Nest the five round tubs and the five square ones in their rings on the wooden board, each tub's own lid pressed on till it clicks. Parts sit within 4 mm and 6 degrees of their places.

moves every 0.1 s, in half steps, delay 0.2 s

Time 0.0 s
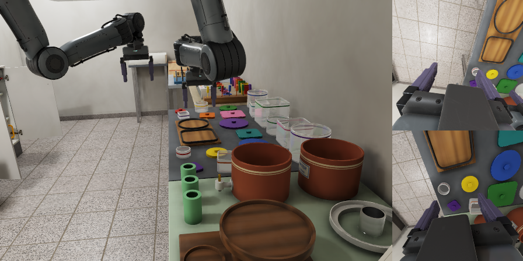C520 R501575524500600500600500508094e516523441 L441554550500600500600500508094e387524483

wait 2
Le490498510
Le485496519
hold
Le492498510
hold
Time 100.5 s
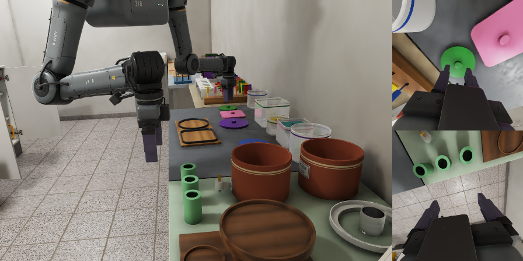C520 R470579428500600500500500400094e396541467 L543611675500600500439500421038e488545604

L500526500
L500512500
hold
hold
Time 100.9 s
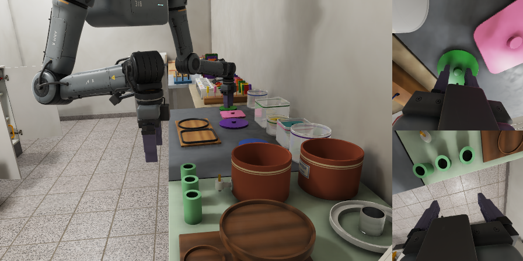C520 R470579428500600500500500400094e396541467 L543619675500600500439500421038e489545605

L498500499500500500478
hold
hold
hold
hold
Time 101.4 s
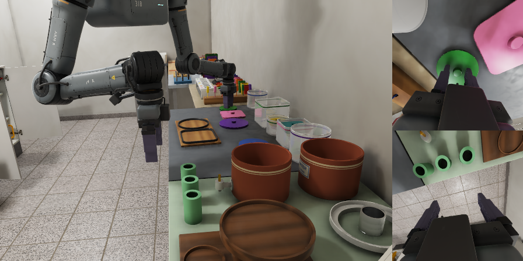C520 R470579428500600500500500400094e396541467 L543619675500600500439500421038e489545605

hold
hold
L500500500500500500494
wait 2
L502488501
L502474501
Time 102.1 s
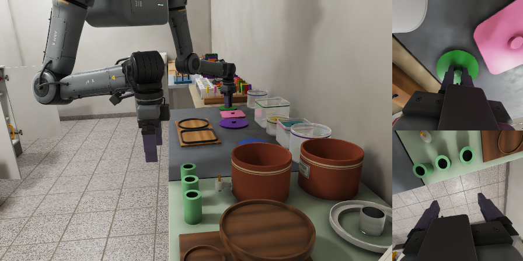C520 R470579428500600500500500400094e396541467 L543619675500600500439500421020e489545605

L500460496
L501454487500502500500
L505458470
L510464452500504500500
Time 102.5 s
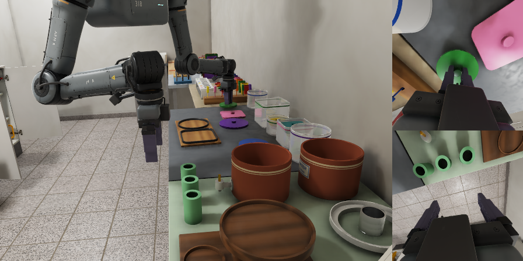C520 R470579428500600500500500400094e396541467 L544610673500600501438501421020e487546603

L516462429498506499500
L520454414497506501500
L525452407499508502500
L527452407500508500500
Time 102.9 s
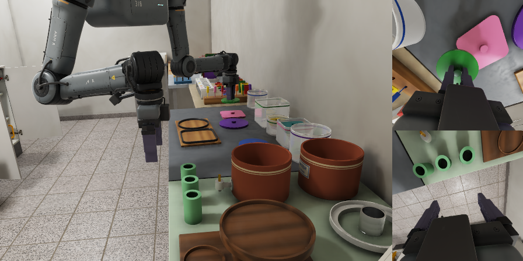C520 R470579428500600500500500400094e396541467 L547600656500600500435500424020e482547595

L531452409498508499500e475502486
L533452408498508499500e482500497
L538458407500508500500e491500501
L542466407499508502500
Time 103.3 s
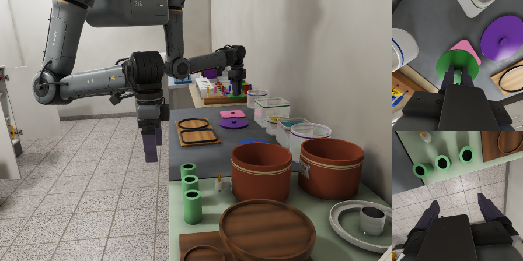C520 R470579428500600500500500400094e396541467 L554590636500600501430501428020e476547592

L548478407497508501500
L553488407498508499500
L555494406500508500500
L559496407500508500500
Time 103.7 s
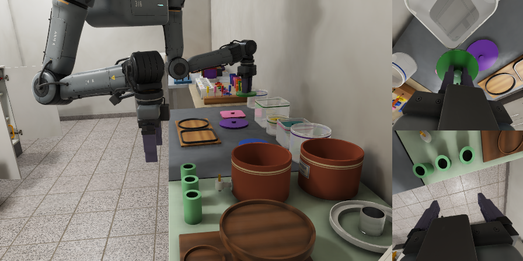C520 R470579428500600500500500400094e396542467 L564586617500600500426500432020e478547593

L564494411498510499500
L565494414498510499500
L563494419498508499500
L560498427501506498500
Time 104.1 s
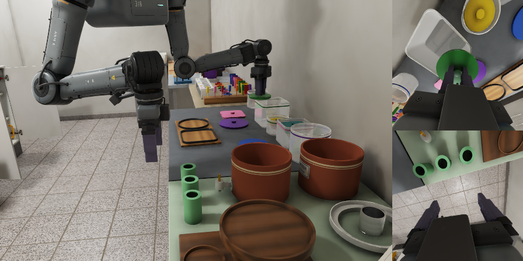C520 R470579428500600500500500400094e395542467 L577585597499600500422500438020e489547593

L555506440501506498500
L546516451498506499500
L535516464498504499500
L522512476
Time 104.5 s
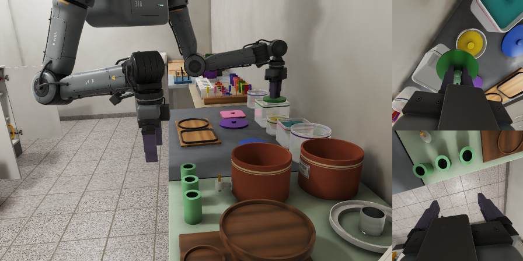C520 R470579428500600500500500400094e395542467 L590586583500600500419500441020e500544589

L510506491
hold
hold
hold
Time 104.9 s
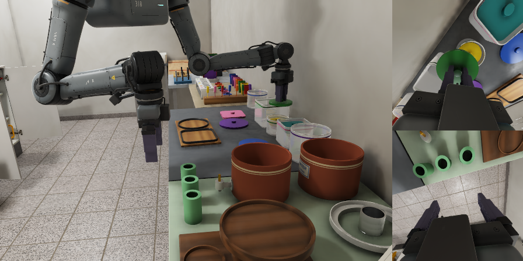C520 R470579428500600500500500400094e396542467 L593588580500600500419500442020e503543588

hold
L495502490
L490504477
L482508463
L480514458
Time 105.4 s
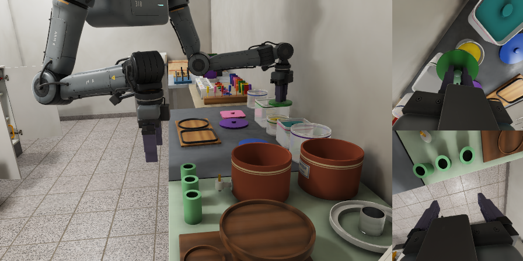C520 R470579428500600500500500400094e396542467 L591588577500600500419500442020e502544588

L485526466
L492534482
L497534492
L499528497
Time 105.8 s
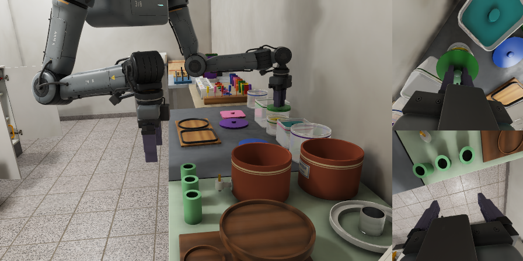C520 R470579428500600500500500400094e396542467 L588593571500600500419500442020e499545587

L500524500
L500522500
L500522500
L500524500
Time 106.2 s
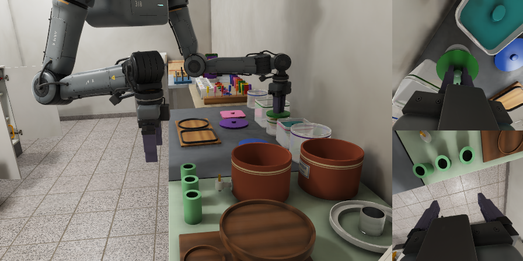C520 R470579428500600500500500400094e396542467 L588600570500600500419500442020e499545586

L497526501
L496528500
L493530502
L489538502
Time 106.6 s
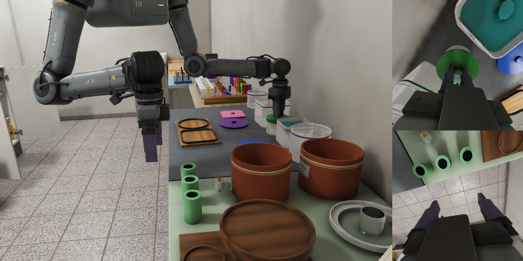C520 R470579428500600500500500400094e396541467 L588603570500600500419500442021e499545586

L489540502
L487542501
hold
hold
L491532501
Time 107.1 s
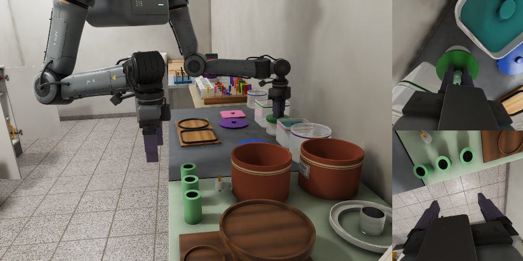C520 R471579428500600501499501400094e396541467 L588603570500600500419500442021e498545586

L493520502
L497504501
L500486500
L500462500
L503440499
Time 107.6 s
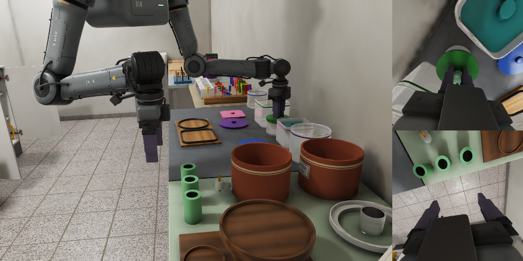C520 R470579428500600500500500400094e396542467 L588603570500600500419500442021e499545586

L502420501
L502404501
L502400501
L501408503e522492510
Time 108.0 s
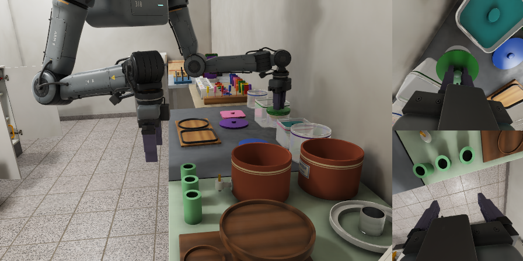C520 R470579428500600500500500400094e396542467 L588586570500600500419500442021e500544587

L501432515500498500500
L501458532500496500500
L499482558499492502500
L500496579500486500500
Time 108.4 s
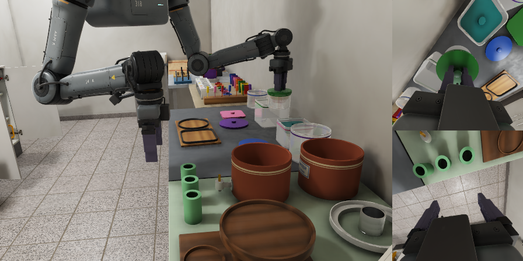C520 R470579428500600500500500400094e396541467 L588571573501600500419500441021e503543589

L502502597500484500500
L501502605502484501500
L501502605502482501500
L501502605500482500500
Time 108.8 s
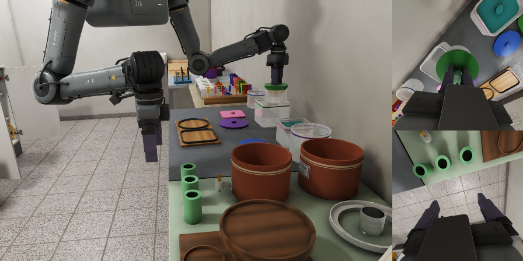C520 R470579428500600500500500400094e396541467 L588570591500600499426499433021e502543594

L502502608500482500500
L502502606503482499500
L501502605503484499500
L499502604500484500500
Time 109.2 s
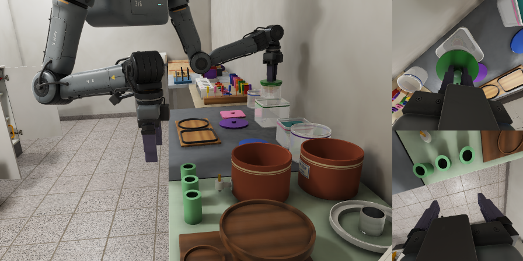C520 R470579428500600500500500400094e396541467 L589570618500600500437500422021e504542600

L501502605500482500500
L502502606502482501500
L502504606502482501500
L501506605500484500500
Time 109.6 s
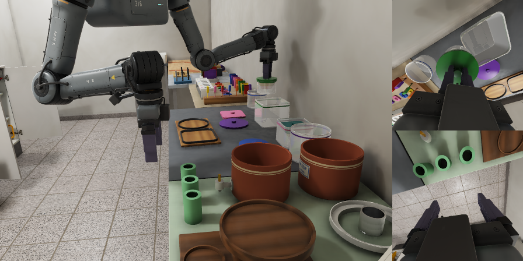C520 R470579428500600500500500400094e396541467 L588571639500600500446500416021e508539607

L501508603501484498500
L502508601503484499500
L500514590502484501500
L501518575500486500500
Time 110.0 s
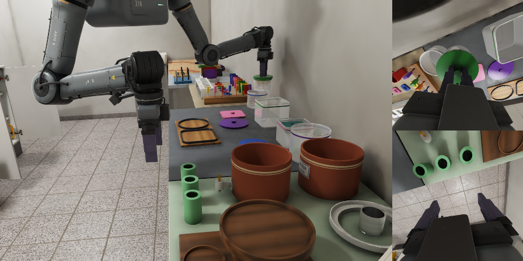C520 R470579428500600500500500400094e396541467 L589573662500600500458500409021e514534616

L502516552500492500500
L501510530502496501500
L499506513
hold
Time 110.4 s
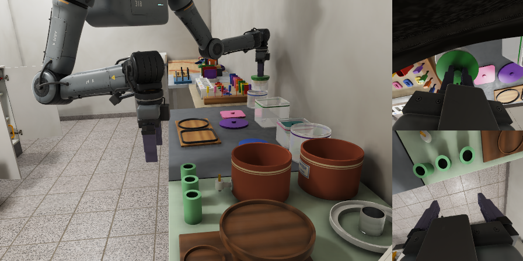C520 R470579428500600500500500400094e396541467 L589576677500600499466499406021e518530622

L500500500
hold
L499498502
L496502509
L493506519
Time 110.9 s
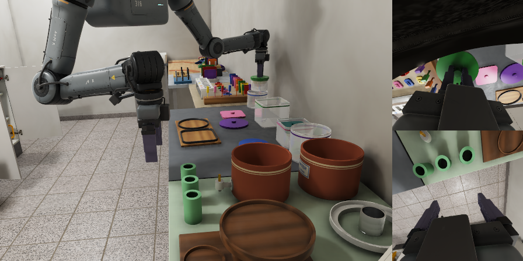C520 R470579428500600500500500400094e396541467 L589577678500600500466500406021e518530622

L494514521
L495524519
L496542509
L499558502
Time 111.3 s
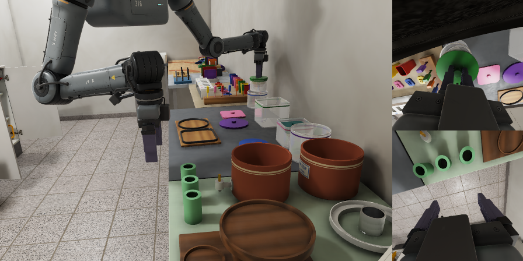C520 R470579428500600500500500400094e396541467 L587579681499600500466500406021e518528624

L501570498
L500572500501500498500
L499558502
L499540502
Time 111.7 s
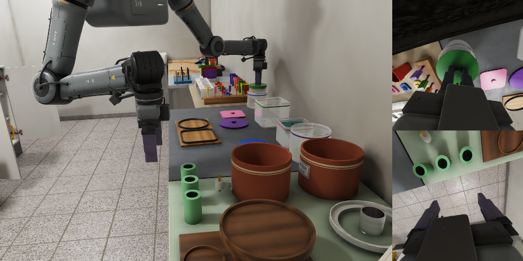C520 R470579428500600500500500400094e396541467 L587595682500600500466500406021e519528624

L500526500
L500518500
L500508500
L500500500500500500510
